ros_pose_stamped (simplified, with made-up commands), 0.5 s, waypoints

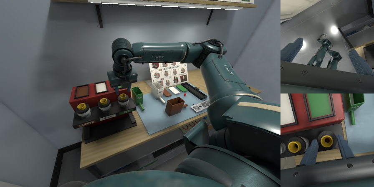R 460 -188 254, 35 -6 -93, -18 -98 0, 45. L 340 400 350, 0 -1 -100, 65 -76 1, 110. Base. Head -34 38. Camera 101 -48 529, 65 -44 -62, -56 -83 0
right_pose: {position: {x: 0.4600, y: -0.1880, z: 0.2538}, orientation: {x: 0.979, y: -0.089, z: 0.180, w: 0.016}}
right_gripper: {position: 0.0447}
left_pose: {position: {x: 0.3399, y: 0.4003, z: 0.3495}, orientation: {x: 0.939, y: 0.343, z: -0.001, w: 0.004}}
left_gripper: {position: 0.1100}
base: {forward: 0.0000, left: 0.0000, turn_left: 0.000}
head: {pan: -0.593, tilt: 0.663}

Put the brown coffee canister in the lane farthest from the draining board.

right_pose: {position: {x: 0.4228, y: -0.3047, z: 0.2477}, orientation: {x: 0.961, y: 0.198, z: 0.186, w: -0.044}}
right_gripper: {position: 0.0667}
left_pose: {position: {x: 0.3396, y: 0.3999, z: 0.3499}, orientation: {x: 0.939, y: 0.343, z: -0.001, w: 0.004}}
base: {forward: -0.0001, left: -0.0001, turn_left: 0.000}
head: {pan: -0.591, tilt: 0.662}
